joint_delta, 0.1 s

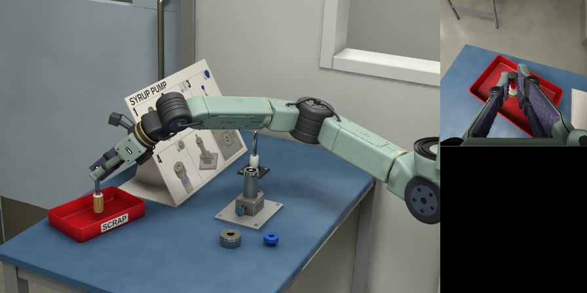R joints 22 101 -82 79 -114 64 46, 958 234 134, 71 21 -67, 29 -96 1, 11. Torso joints 566. Camera -19 1483 852, 43 -82 -38, -88 -47 2

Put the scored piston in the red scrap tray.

R504485488512482488513489
